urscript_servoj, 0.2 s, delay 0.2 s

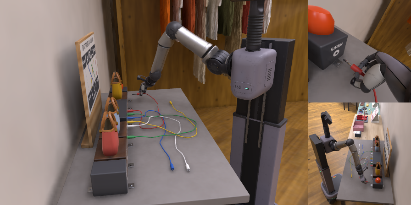R joints 156 46 -68 106 27 20 35, 169 -658 36, 36 -26 -90, -59 -81 0, 4, tips 15 27 90, 15 49 92, 6 38 53, -8 37 47. Torso joints 766. Base. Camera 1209 509 562, -66 -66 -35, -70 72 -4
servoj([2.7209, 0.8050, -1.1870, 1.8559, 0.4632, 0.3511, 0.6075])
rq_move(242)
set_thumb([0.015, 0.027, 0.090])
set_index([0.015, 0.049, 0.092])
set_middle([0.006, 0.038, 0.053])
set_ring([-0.008, 0.037, 0.047])
set_torso([0.766])
set_base([0.000, 0.000, 0.0000])

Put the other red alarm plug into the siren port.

servoj([2.7186, 0.8369, -1.1965, 1.7997, 0.3996, 0.3222, 0.6380])
rq_move(255)
set_thumb([0.016, 0.032, 0.088])
set_index([0.016, 0.044, 0.089])
set_middle([0.005, 0.038, 0.052])
set_ring([-0.008, 0.036, 0.048])
set_torso([0.765])
set_base([0.000, 0.000, -0.0002])
